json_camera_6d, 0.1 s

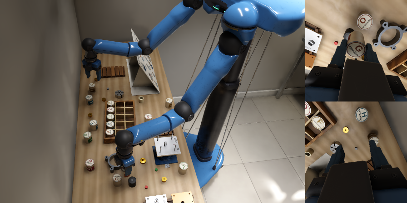R -352 -148 1510, -5 70 71, -95 -25 19, 59. L -124 308 1158, -5 71 71, -49 -63 60, 42. Base. Camera 2017, 5 -71 -71
{"right": {"position": [-0.352, -0.148, 1.510], "rotation": [-0.312, 0.664, -0.679, -0.949, -0.254, 0.188], "gripper": 0.059}, "left": {"position": [-0.124, 0.308, 1.158], "rotation": [-0.868, 0.319, -0.380, -0.494, -0.632, 0.597], "gripper": 0.042}, "base": [0.000, 0.000, 0.000]}

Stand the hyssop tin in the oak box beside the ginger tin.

{"right": {"position": [-0.352, -0.147, 1.509], "rotation": [-0.313, 0.665, -0.679, -0.949, -0.255, 0.187], "gripper": 0.059}, "left": {"position": [-0.124, 0.310, 1.157], "rotation": [-0.868, 0.319, -0.380, -0.494, -0.633, 0.597], "gripper": 0.033}, "base": [0.000, -0.006, 0.016]}
